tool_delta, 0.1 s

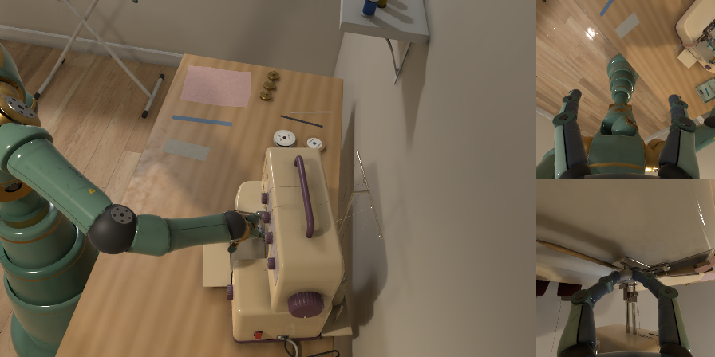R 70 941 612, 41 78 47, -77 2 64, 9, tips 0 -10 96, 0 10 97. L -252 503 908, 0 100 0, 61 0 -79, 83, tips 0 50 96, 0 -49 97. Camera 1069, 7 77 64, 100 -10 0

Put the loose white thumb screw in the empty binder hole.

R500500501495500493491t500506498i500492497 L500500500500500500500
